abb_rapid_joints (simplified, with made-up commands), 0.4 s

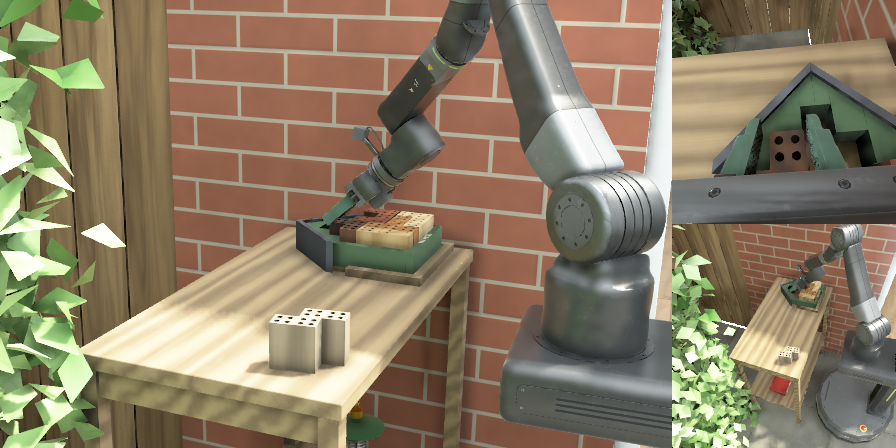R joints 41 45 86 72 29 82, 566 -329 92, 73 -3 -68, -4 -100 0, 40. Torso joints 461. Base. Camera 30 1202 525, 32 -91 -27, -94 -33 1
MoveAbsJ [40.8,44.5,85.8,72.2,28.6,81.8], v10, fine, tool0;
g_MoveTo 40.3;
Set_torso [461.0];
Set_base [0.0,0.0,0.0];

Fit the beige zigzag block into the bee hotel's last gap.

MoveAbsJ [33.7,33.7,93.9,64.4,23.8,97.4], v300, fine, tool0;
g_MoveTo 52.3;
Set_base [-0.2,0.1,0.0];
